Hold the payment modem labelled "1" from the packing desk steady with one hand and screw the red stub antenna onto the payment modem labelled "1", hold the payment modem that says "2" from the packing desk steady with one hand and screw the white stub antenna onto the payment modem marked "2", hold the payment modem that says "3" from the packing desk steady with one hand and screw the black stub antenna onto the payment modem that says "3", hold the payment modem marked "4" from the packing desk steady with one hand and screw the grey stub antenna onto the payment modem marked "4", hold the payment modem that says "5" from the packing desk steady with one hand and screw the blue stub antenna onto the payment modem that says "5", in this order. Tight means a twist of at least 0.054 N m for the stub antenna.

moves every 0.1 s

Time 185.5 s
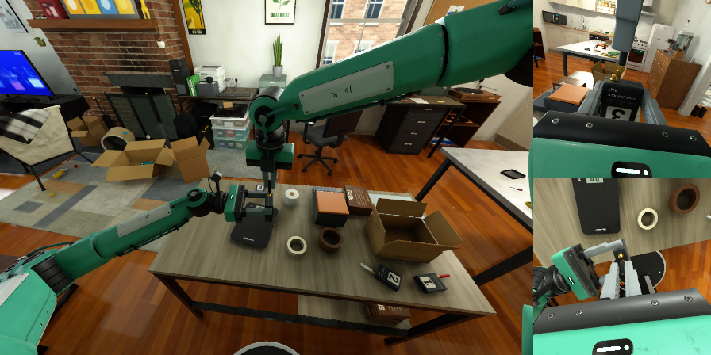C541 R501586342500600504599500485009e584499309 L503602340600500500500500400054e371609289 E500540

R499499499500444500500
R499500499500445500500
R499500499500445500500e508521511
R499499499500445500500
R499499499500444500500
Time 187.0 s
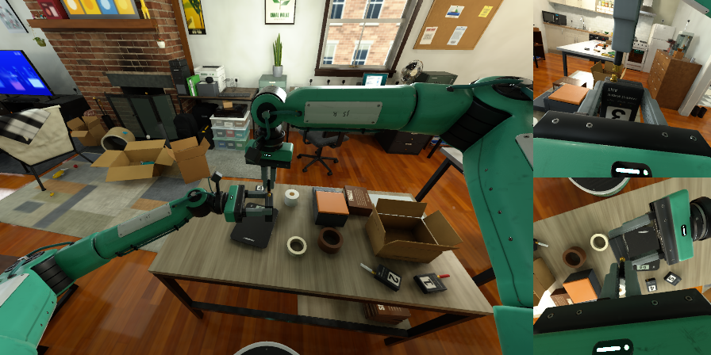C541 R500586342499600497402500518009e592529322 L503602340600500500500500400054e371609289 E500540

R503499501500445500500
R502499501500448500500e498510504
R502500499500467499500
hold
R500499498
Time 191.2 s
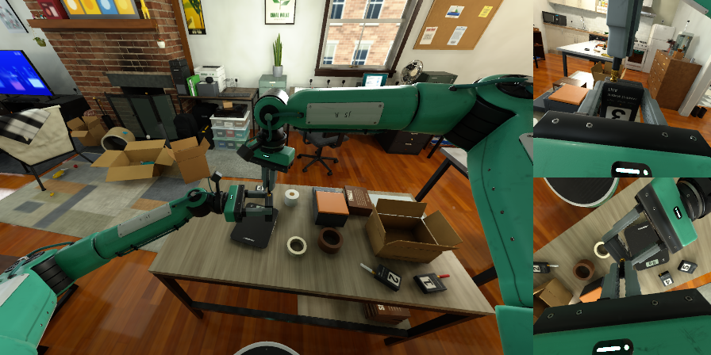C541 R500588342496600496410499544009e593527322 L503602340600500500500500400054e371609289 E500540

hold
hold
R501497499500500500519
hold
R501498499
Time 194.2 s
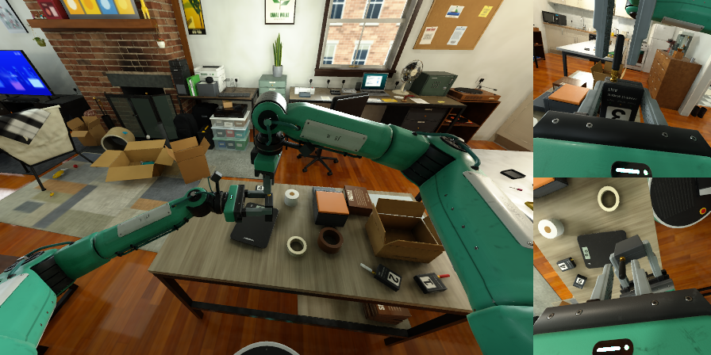C541 R501589343500600500477500403028e591555328 L503601340600500500500500400054e371609289 E500540

R501499500500500500497
R501500499
R501501498501500500497
hold
R500500499500500500497
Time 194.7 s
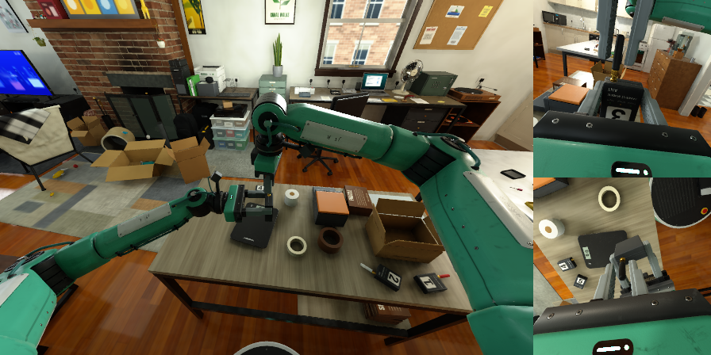C541 R501590343500600501477501403022e591555328 L503602340600500500500500400054e371609289 E500540

hold
R501499499500500500497
hold
R501499498500500500497
hold
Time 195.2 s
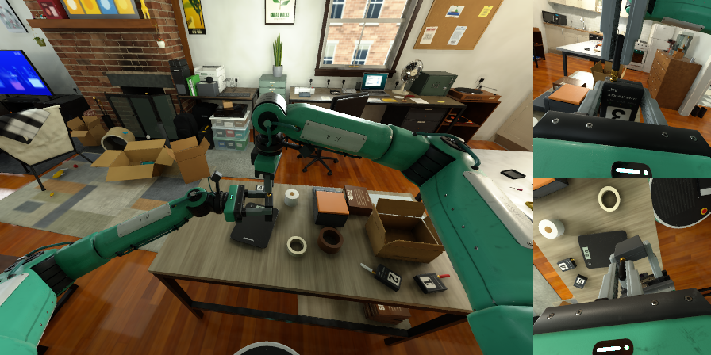C541 R501590343500600501477501403013e591555328 L503602340600500500500500400054e371609289 E500540

R500499499500500500497
hold
R501499499500500500497
hold
R501499499500503500500
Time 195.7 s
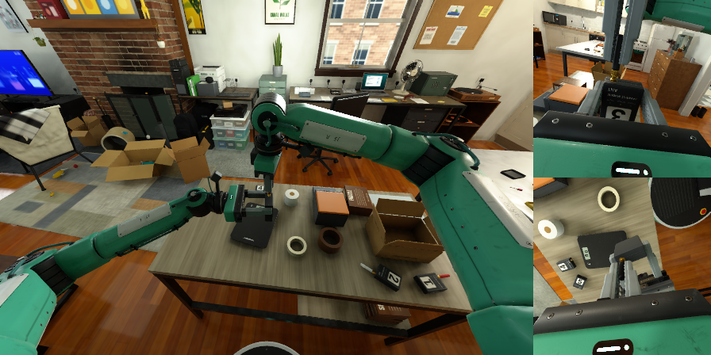C541 R501590343500600500477500403009e591555328 L503602340600500500500500400054e371609289 E500540

R501499499501523500500e504485498
R501499499501545500500
R501499499500557500500
R501499499500560501500e501494499
R501499499501561500500
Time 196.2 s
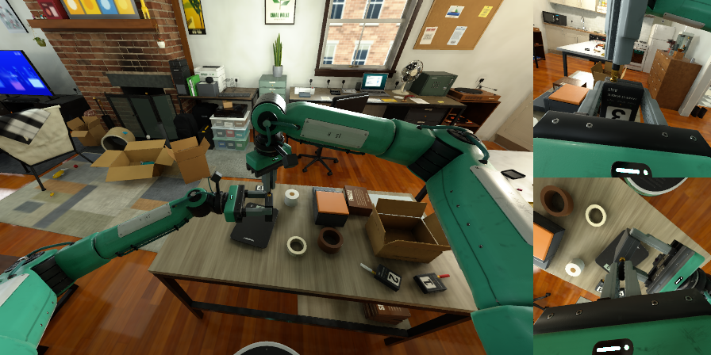C541 R501590343500600500415500447009e592550327 L503602340600500500500500400054e371609289 E500540

R501499499501561500500
R501499499501560500500
R501499499501560500500
R501499499501561500500
R501499499501561500500e500492499
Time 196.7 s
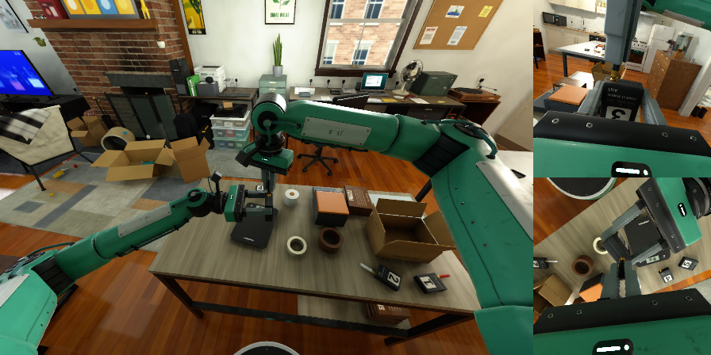C541 R501590343500600500416500554009e592547327 L503602340600500500500500400054e372609288 E500540

R501499499500560500500
R501499499500560500500
R501499499501561500500
R501499499501561500500e500489498 L501499499501500501500
R501499499500560500500
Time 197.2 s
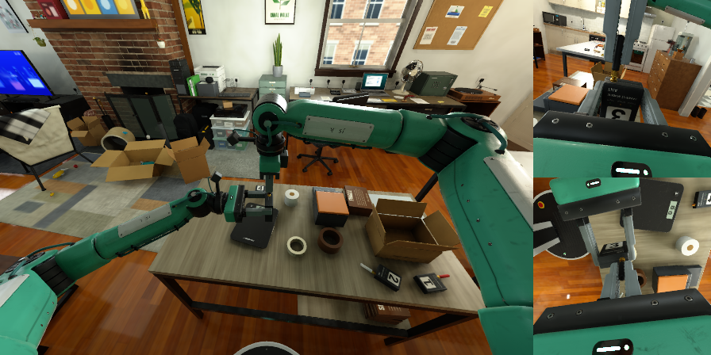C541 R501590343499600500512500599009e593543326 L503602340600500500500500400054e372609288 E500540

R501499498500560500500
R500499499500560500500
R500499499500560500500 L500500499501500501500
R500499499500561500500e498489498
R501499499500561500500 L501499498
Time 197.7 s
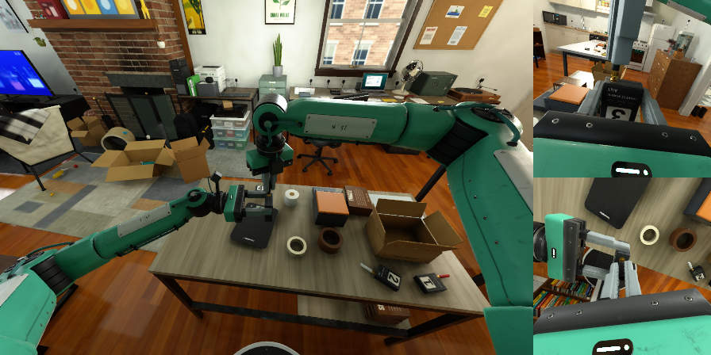C541 R501590343499600501594501533009e593538325 L503602340600500500500500400054e371609288 E500540

R501499499500561500500
R501499499500560500500
R501499499500560500500
R501499499500561500500e497486497
R501499499500561500500
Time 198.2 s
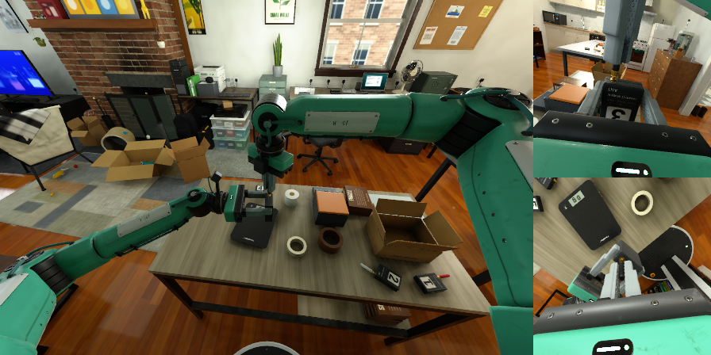C541 R501590343499600501571501429009e593531323 L503602340600501500500500400054e371609289 E500540

R501499499500558500500
R501499499500542500500
R501499500500524500500
R501499499500514500500
R501499499500512500500
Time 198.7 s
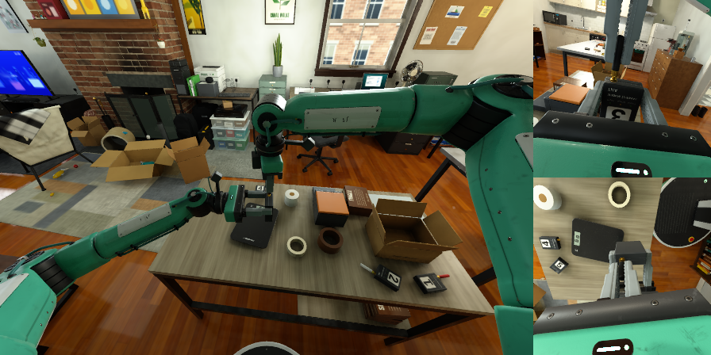C541 R501590343499600501510501401009e592527322 L503602340600501500500500400054e371609289 E500540

R501499499500512499500
R500499498500512499500e493480494
R500500497500512500500e483446480
R500499498500512500500e476434472
R501498498500512500500e472443473
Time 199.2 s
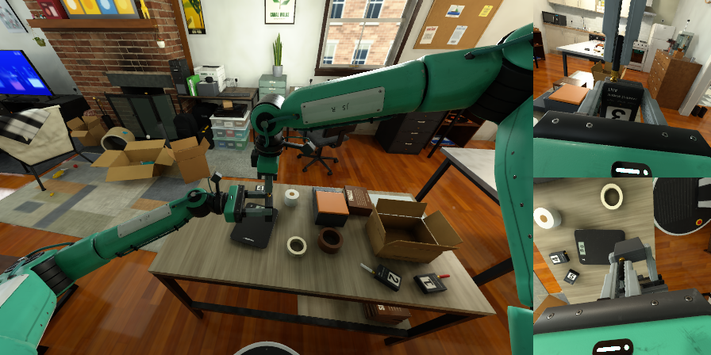C541 R501590343499600501488500401009e586508314 L503602340600500500500500400054e371609288 E500540

R501498499500511500500e473458477
R502499500500507499500
R502499500 L501500500
hold
hold
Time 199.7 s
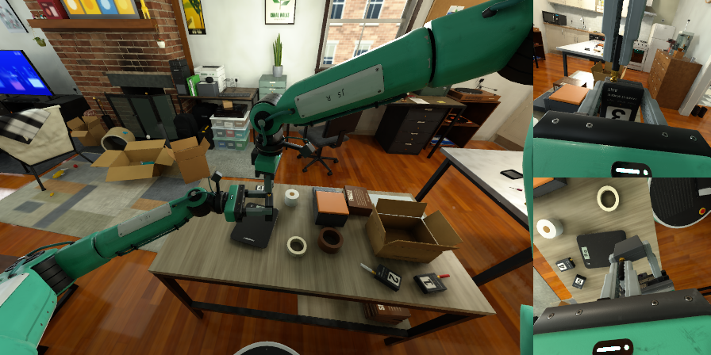C541 R501590343500600501477500403009e580497308 L503602340600500500500500400054e372609289 E500540

R501499498500500500507
hold
hold
R501499499
R501499499500494499500
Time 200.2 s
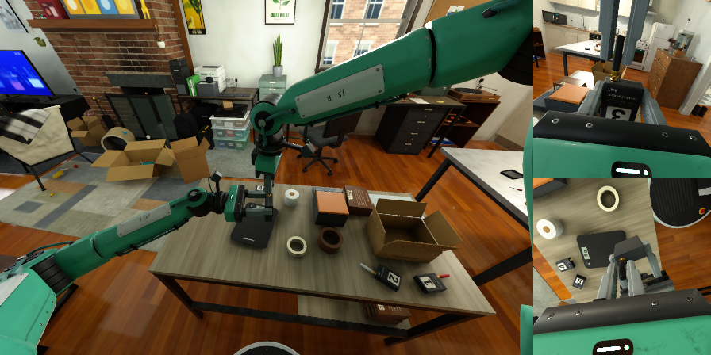C541 R501590343499600500477500403016e580497308 L503602340600501500500501400054e371609289 E500540

R501499499500473500500
R501499499500451500500e510517511
R501500499501441500500
R501500499501440500500
R501500498500440500500
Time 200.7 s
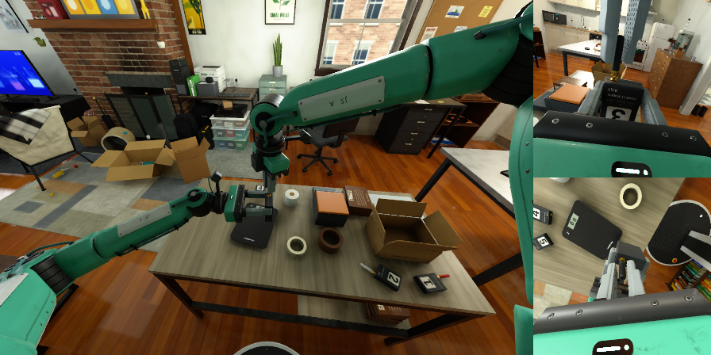C541 R501590343500600501547501412016e585506313 L503602340600501500500501400054e371609289 E500540

R501499499500440500500
R501499499500440500500
R501499499500440500500e506519509
R500499499500439500500
R500499498500439500500
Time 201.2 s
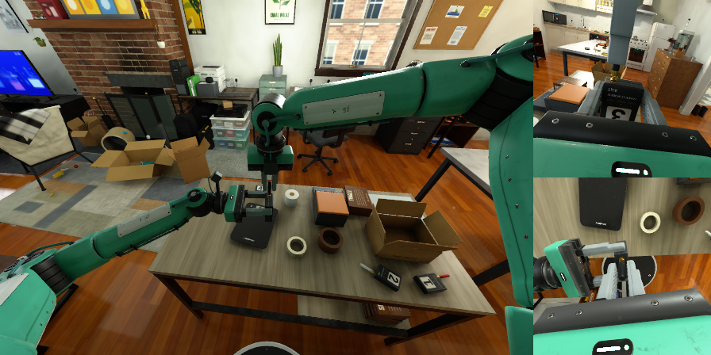C541 R501590343499600500599501515016e590516318 L503602340600501500500501400054e371609289 E500540

R501500499500440500500
R501500499500440500500e503517506
R501500499500440500500
R500499498500439500500
R500499499500440500500e501515506
